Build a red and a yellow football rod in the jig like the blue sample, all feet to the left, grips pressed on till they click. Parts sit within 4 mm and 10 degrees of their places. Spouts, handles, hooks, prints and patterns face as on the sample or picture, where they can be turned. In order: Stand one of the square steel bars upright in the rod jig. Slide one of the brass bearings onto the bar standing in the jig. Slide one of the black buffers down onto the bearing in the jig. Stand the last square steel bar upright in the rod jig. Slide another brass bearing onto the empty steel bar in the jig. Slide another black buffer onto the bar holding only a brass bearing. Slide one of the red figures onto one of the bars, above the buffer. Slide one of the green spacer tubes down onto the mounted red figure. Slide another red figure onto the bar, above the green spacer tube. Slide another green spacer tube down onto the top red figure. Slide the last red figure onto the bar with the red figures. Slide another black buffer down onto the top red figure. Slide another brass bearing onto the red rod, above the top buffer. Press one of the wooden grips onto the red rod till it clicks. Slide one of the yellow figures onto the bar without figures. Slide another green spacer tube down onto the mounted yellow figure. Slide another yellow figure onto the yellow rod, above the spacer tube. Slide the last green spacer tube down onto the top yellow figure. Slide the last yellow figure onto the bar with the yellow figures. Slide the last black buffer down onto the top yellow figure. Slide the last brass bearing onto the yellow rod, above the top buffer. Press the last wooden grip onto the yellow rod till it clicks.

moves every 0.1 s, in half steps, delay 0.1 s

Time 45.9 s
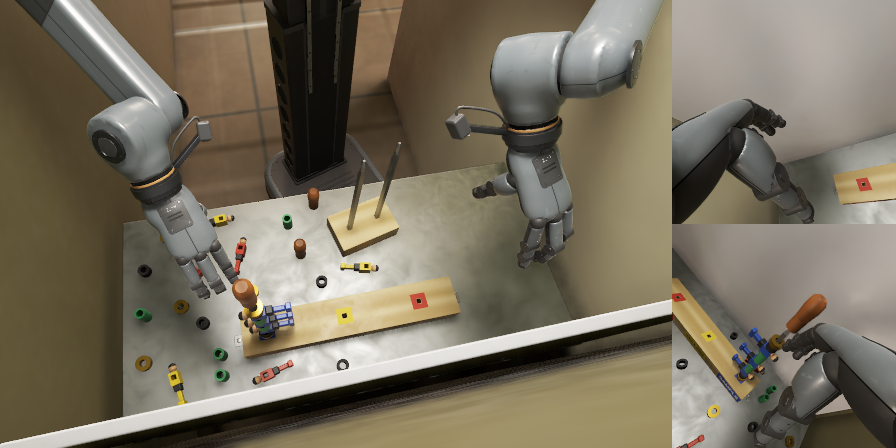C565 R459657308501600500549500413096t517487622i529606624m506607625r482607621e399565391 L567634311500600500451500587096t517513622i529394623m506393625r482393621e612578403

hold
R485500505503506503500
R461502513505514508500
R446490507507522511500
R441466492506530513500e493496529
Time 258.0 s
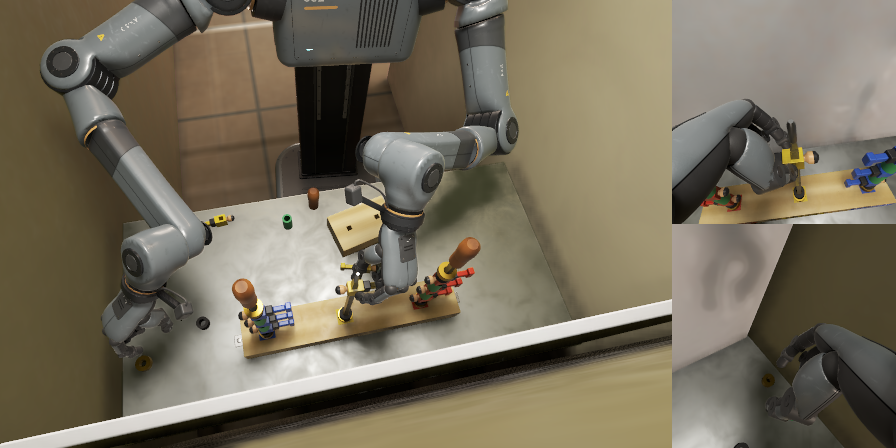C565 R425695280510599489416503445026t517517623i526575625m506543574r487540567e399639381 L519672297455589490460489591007t516471623i525440624m506455564r486457558e589672380

L503596499e511528534
R500498500 L500598500t502494499e506526534
L499598502e502524533
L499598502e499522530
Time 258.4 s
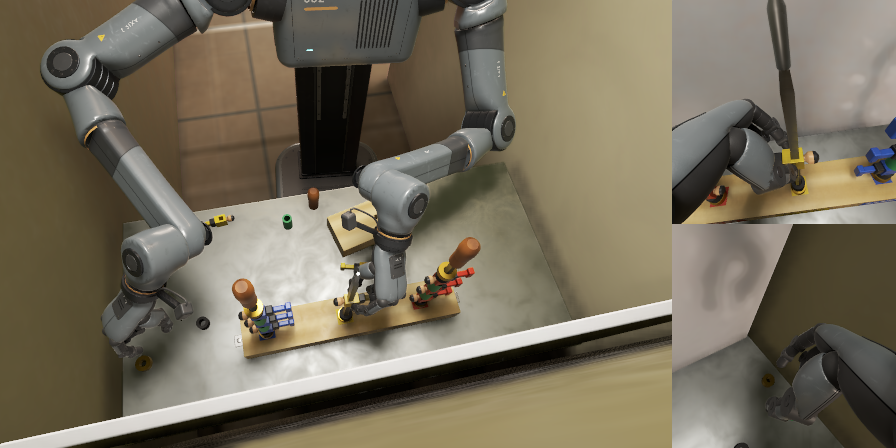C565 R425695280510599489416503445026t517517623i526575625m506543574r487540567e399639381 L519693297455589490460489591007t516471623i525440624m506455564r486457558e591677387

L500592500e496518526
L500566500t501493498e497512518
L499538502t501491498i499508498r500500499
L500516500t501493498i499506498m500500499
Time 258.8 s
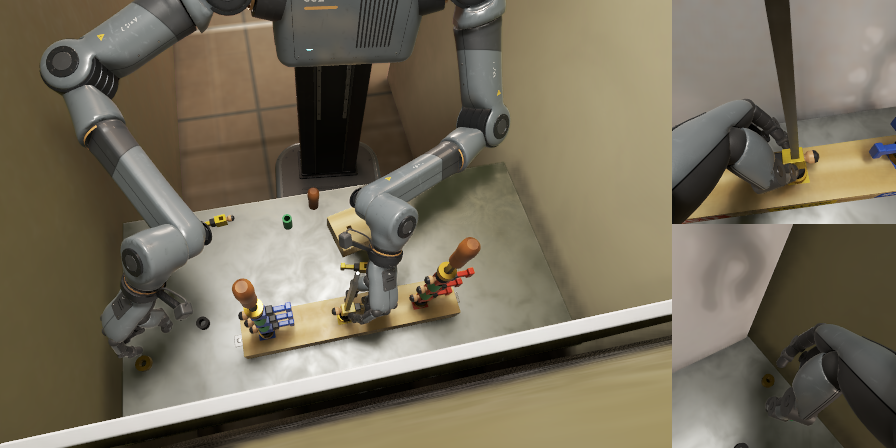C565 R425695280510599489416503445026t517517623i526575625m506543574r487540567e399639381 L519712298455589490460489591007t517471623i525440624m506455564r486457558e591681393

Lt502494499
hold
Lm500500501
Li500505499
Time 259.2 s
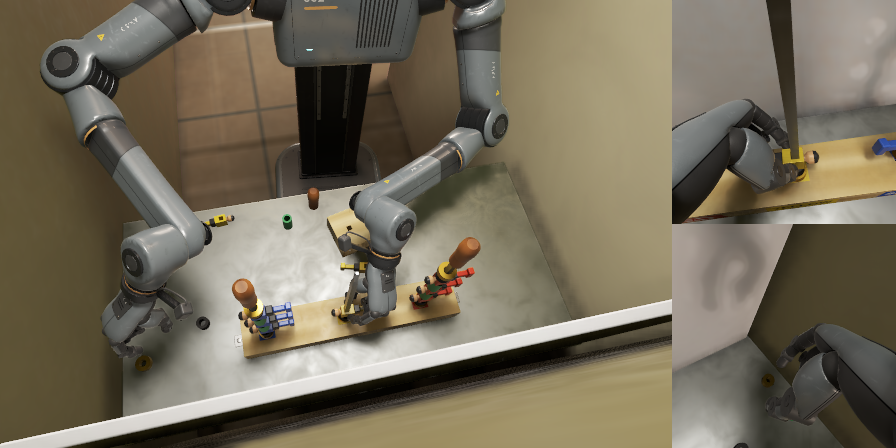C565 R425695280510599489416503445026t517517623i526575625m506543574r487540567e399639381 L519714298455589490460489591007t517471623i525440624m506455563r486457557e590682393

Lt501495499i500504499
L500500500t500498500i500501500m500500499
L500502500t500501500i500500499
Lt500502500i500499500
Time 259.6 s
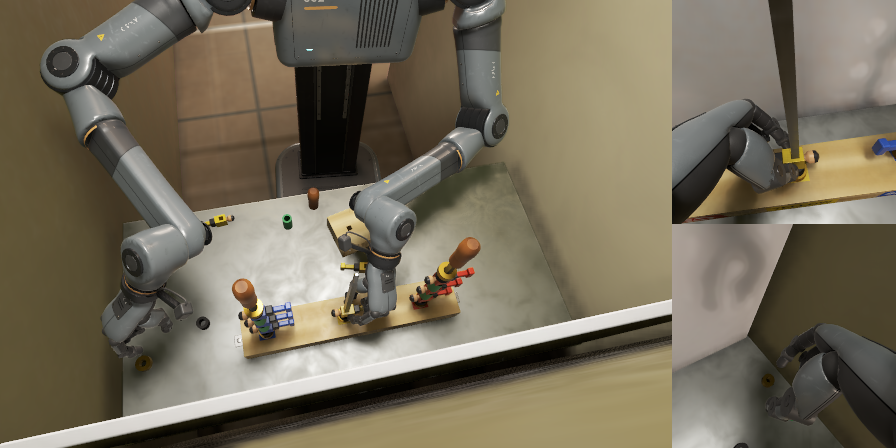C565 R425695280510599489416503445026t517517623i526575625m506543574r487540567e399639381 L519714298455589490460489591007t517471623i525439625m506455564r486457557e590682393

Lt500502500i500498500
L502500501t500503500i500498500
L504496501t500505500i500494500m500500502r500501502
L512488502t500511500i501488500m500501506r500501505
